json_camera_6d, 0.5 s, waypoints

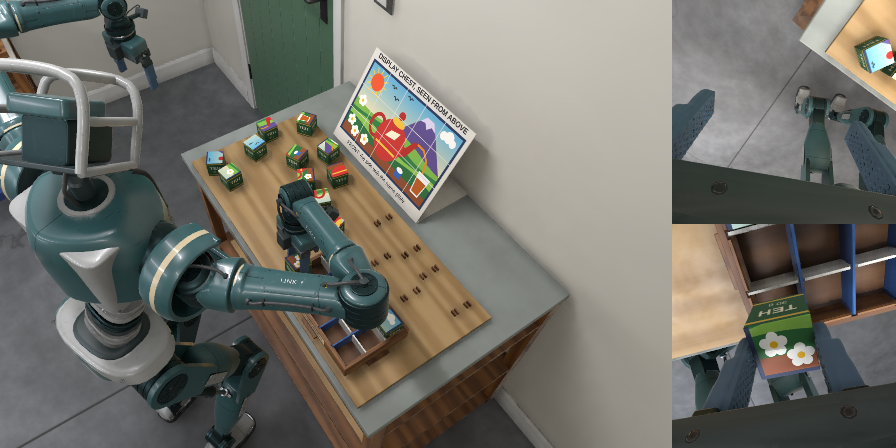R -90 88 1278, -3 70 71, 56 60 -57, 47. L -518 -388 1405, 0 59 81, 81 47 -35, 110. Base. Camera 2011, 0 -59 -81
{"right": {"position": [-0.090, 0.088, 1.278], "rotation": [0.831, -0.377, 0.410, 0.556, 0.605, -0.571], "gripper": 0.047}, "left": {"position": [-0.518, -0.388, 1.405], "rotation": [0.587, -0.655, 0.476, 0.810, 0.474, -0.346], "gripper": 0.110}, "base": [0.000, 0.000, 0.000]}

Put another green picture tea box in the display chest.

{"right": {"position": [-0.090, 0.098, 1.295], "rotation": [0.830, -0.378, 0.410, 0.557, 0.604, -0.570], "gripper": 0.043}, "left": {"position": [-0.518, -0.388, 1.405], "rotation": [0.587, -0.655, 0.476, 0.810, 0.474, -0.346], "gripper": 0.110}, "base": [0.000, 0.000, 0.000]}
